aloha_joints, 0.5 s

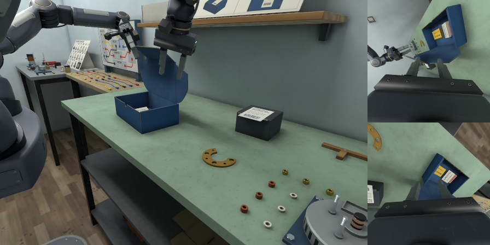R joints 7 32 14 79 -10 71 -30, 531 -182 210, 0 30 -95, -62 75 24, 45. L joints 29 52 45 55 2 88 -26, 577 165 249, -13 -82 -56, 46 45 -77, 45. Torso joints 545. Base. Camera 171 -731 315, 55 74 -38, 80 -60 0
[0.501, 0.913, 0.781, 0.961, 0.034, 1.540, -0.451, 0.41, 0.121, 0.553, 0.237, 1.371, -0.175, 1.239, -0.529, 0.41, 0.545, 0.000, 0.000, 0.000]

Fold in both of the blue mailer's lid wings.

[0.288, 0.903, 0.721, 0.807, -0.342, 1.667, -0.934, 0.41, 0.120, 0.681, 0.361, 1.087, -0.310, 1.416, -1.150, 0.41, 0.545, 0.000, 0.000, 0.000]
